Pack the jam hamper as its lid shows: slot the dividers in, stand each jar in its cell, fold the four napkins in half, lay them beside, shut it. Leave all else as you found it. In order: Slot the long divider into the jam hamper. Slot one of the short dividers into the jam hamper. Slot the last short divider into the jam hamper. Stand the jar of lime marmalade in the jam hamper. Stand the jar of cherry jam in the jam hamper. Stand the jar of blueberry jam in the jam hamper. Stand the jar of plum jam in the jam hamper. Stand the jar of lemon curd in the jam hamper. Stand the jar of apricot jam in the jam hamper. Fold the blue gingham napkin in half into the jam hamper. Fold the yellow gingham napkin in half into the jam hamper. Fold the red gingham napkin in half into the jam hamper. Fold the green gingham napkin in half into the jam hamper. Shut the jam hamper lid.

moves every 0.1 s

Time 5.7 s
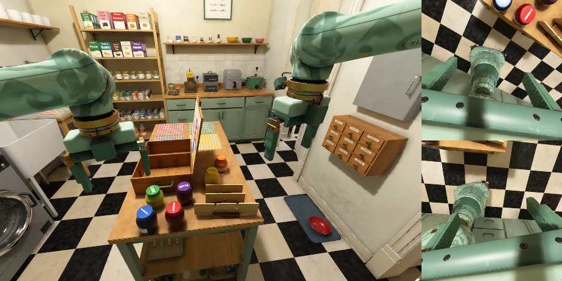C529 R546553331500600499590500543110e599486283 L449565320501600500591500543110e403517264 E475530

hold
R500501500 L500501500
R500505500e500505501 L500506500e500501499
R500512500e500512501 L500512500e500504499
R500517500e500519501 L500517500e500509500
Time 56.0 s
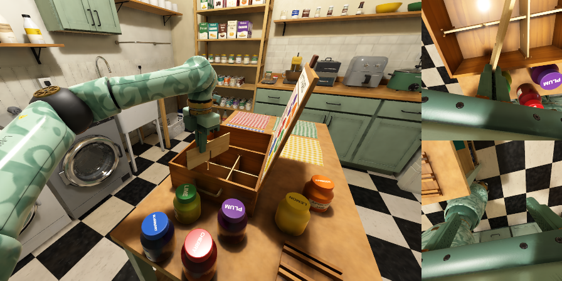C529 R602555246497600495591500458110e610495176 L493569357499600499568500427003e429525325 E525530

L497500522501489499500
L498500516501492499500
L499500509501495500500
hold
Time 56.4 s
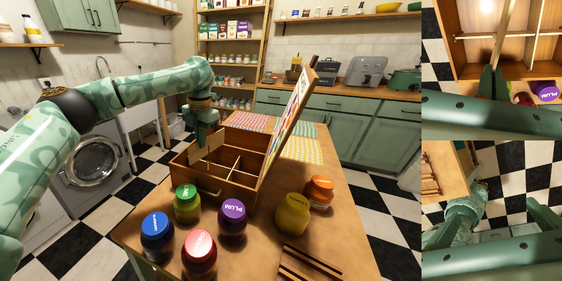C529 R602555245497600495591500458110e610495176 L493569363500600500575500434003e431525326 E525530

L500499500500500500500
hold
hold
L500502500
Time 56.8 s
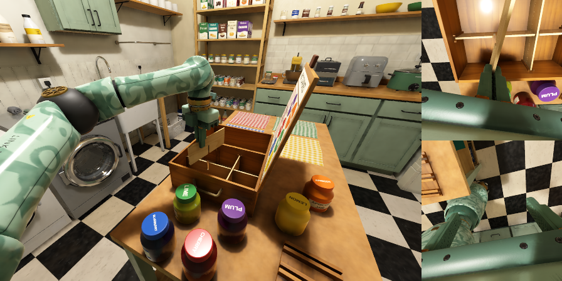C529 R602555246497600495591500458110e610495176 L493569363500600500575500434003e431525326 E525530

L500506501
L499509501
L499511500
L501509499500497500500
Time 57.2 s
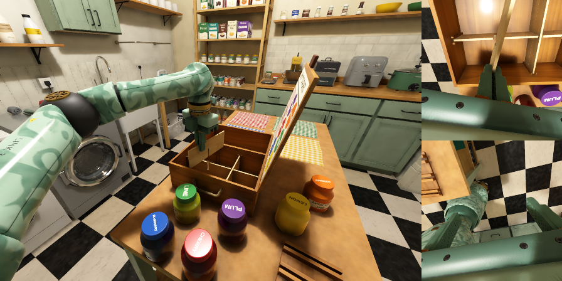C529 R602555246497600495591500458110e610495176 L493573364500600500576500435003e431527326 E525530

L502507498500494500500
L502505498500492500500
L502504498500491500500
L502502498500491500500
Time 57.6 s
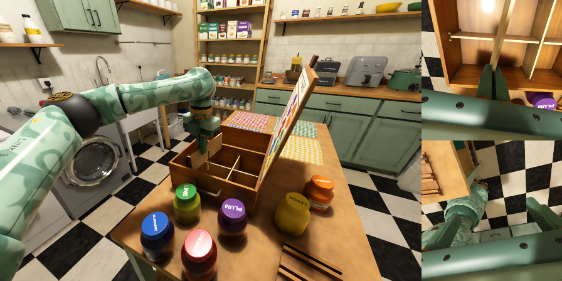C529 R602555246497600495591500458110e610495176 L494576363500600500583500444003e431528326 E525530

L502502498501492500500
L502502498501492499500
L501502499500493499500
L501501499500494500500
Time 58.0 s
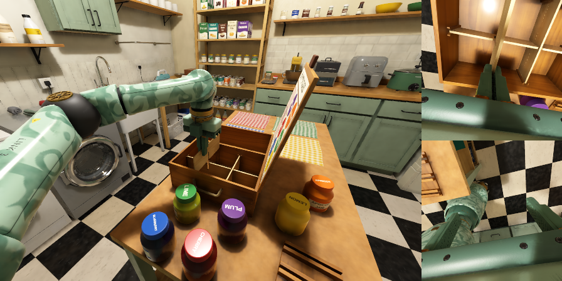C529 R602555246497600495591500458110e610495176 L494577363500600500589500454003e431528326 E525530

L501500499500495500500
hold
hold
L499502499
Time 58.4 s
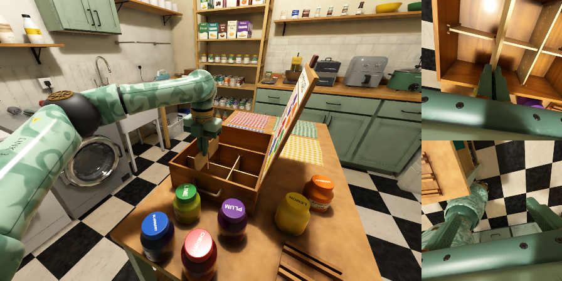C529 R602555246497600495591500458110e610495176 L495577363500600500590500457003e432527326 E525530

L499504499500499500500
L500506500
L500507500
L500508499
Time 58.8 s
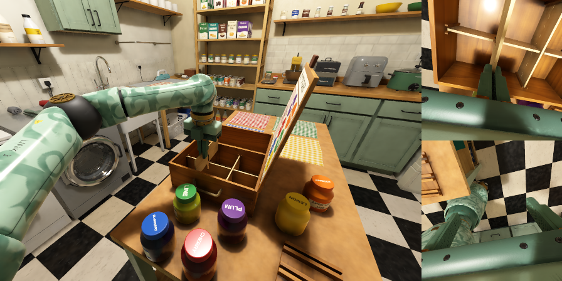C529 R602555246497600495591500458110e610495176 L495580362500600500590500457003e431529326 E525530

L499508499
L499508500
L500508500
L500507500
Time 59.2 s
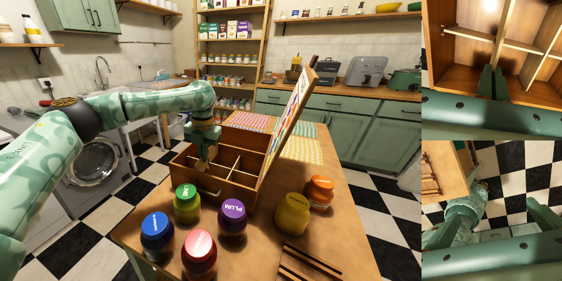C529 R602555246497600495591500458110e610495176 L495584362500600500590500457003e431531327 E525530

L500504499
hold
hold
hold
L499504500
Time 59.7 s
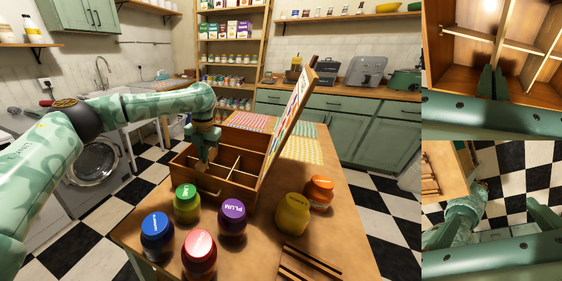C529 R602555246497600495591500458110e610495176 L495584362500600500590500457003e431531327 E525530

L499508500
L500509500
L500509500
L500509499
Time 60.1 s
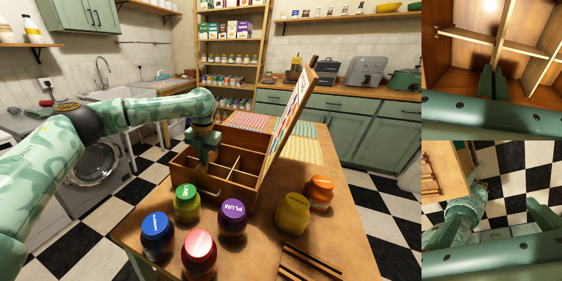C529 R602555246497600495591500458110e610495176 L495589362500600500590500457003e431533327 E525530

L499509499
hold
L500502500
hold
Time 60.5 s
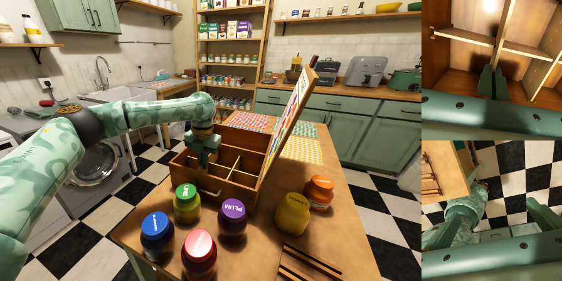C529 R602555246497600495591500458110e610495176 L495591362500600500590500457003e430535327 E525530

hold
L499503499
L499508499
L500510500
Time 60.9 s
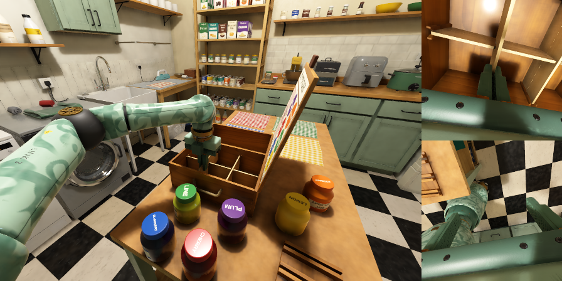C529 R602555246497600495591500458110e610495176 L494592362500600500590500457003e430536327 E525530

L500510500
L500510500
L499510500
hold
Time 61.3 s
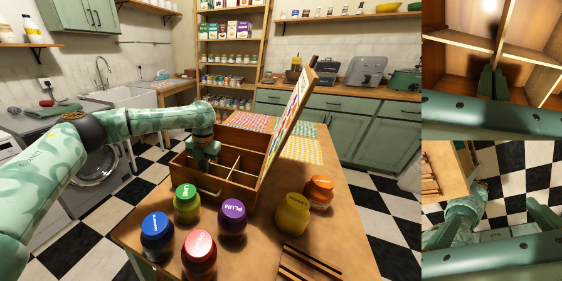C529 R602555246497600495591500458110e610495176 L495597363500600500590500457003e430538328 E525530

L499502499
hold
hold
L499502499500500500525
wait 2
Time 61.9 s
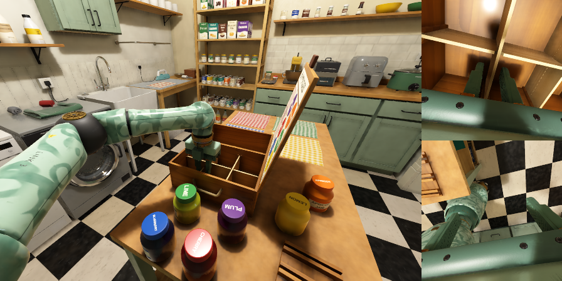C529 R602555245497600495591500458110e610495176 L494598362500600500590500457028e430538328 E525530

hold
hold
hold
L500490500500500500503
L500479500500500501509
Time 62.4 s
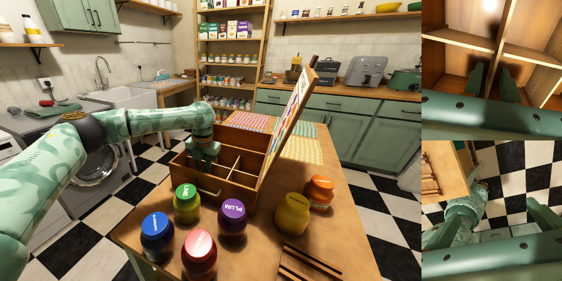C529 R602555246497600495591500458110e610495176 L494597362500600500590500457028e430538328 E525530

L501468499
L500463498500500500519
L497464491
L493471481500500500513
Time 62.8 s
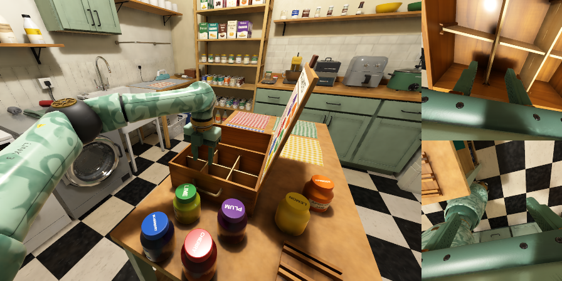C529 R602555246497600495591500458110e610495176 L494582361500600500590500457047e430530326 E525530

L490482471
L488493464500500500512
L487498460
L486499460499500500510
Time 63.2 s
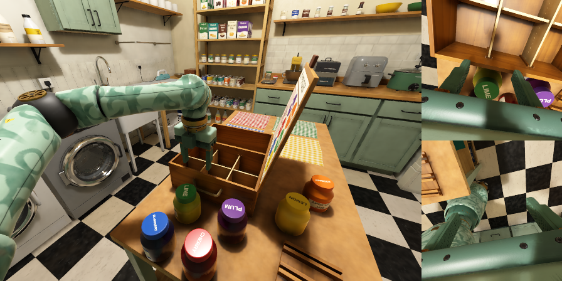C529 R602555246497600495591500458110e610495176 L490578347500600501590500457070e420526323 E525530

L487499463
L489500467499500500505
L491500473
L493500479
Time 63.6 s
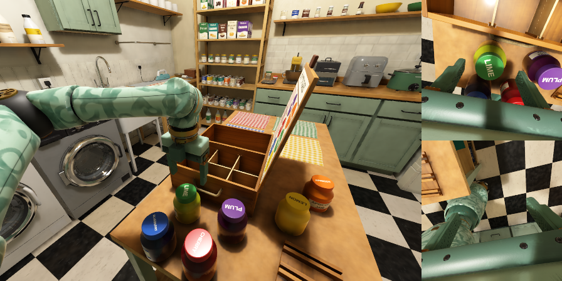C529 R602555246497600495591500458110e610495176 L485577334500600501590500457085e413525320 E525530

L496500488
hold
hold
hold
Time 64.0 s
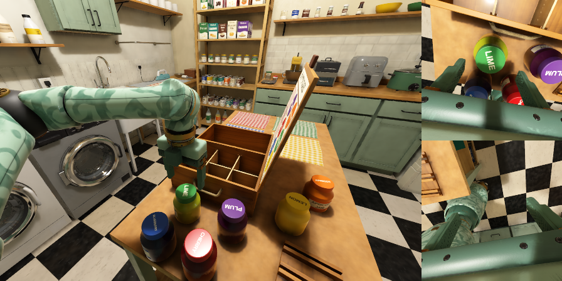C529 R602555246497600495591500458110e610495176 L484577331500600500590500457085e412525320 E525530

L499507499500500500495
L498514499500500500491
L498518499
L499518499500500500496
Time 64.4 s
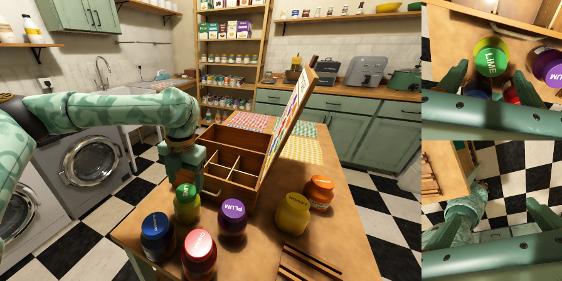C529 R602555246497600495591500458110e610495176 L483582331500600500590500457076e411528320 E525530

L499518499
L500516499
L500510500500500500500
L500504500
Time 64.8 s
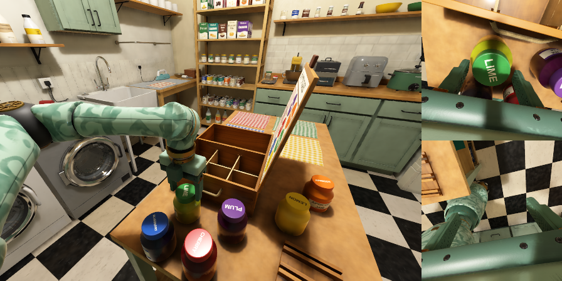C529 R602555246497600495591500458110e610495176 L483588331500600500590500457072e411531321 E525530

hold
hold
L500499499500500500460
L500499499500500500460
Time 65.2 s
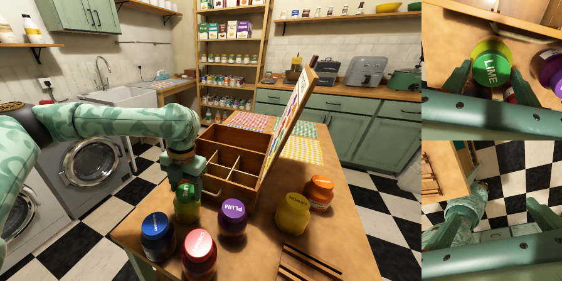C529 R602555246497600495591500458110e610495176 L483589331500600500590500457059e411531321 E525530

L500499499500500500460
L500499500500500500490
L500499500500500500490
L500499499500500500490
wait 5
L500490500
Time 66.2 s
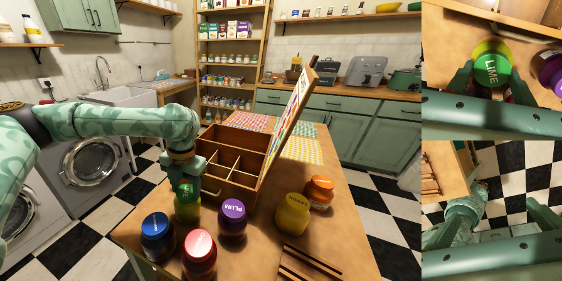C529 R602555245497600495591500458110e610495176 L483589331500600500590500457060e411531321 E525530

L500479500
L500467500
L500459499
L500455499
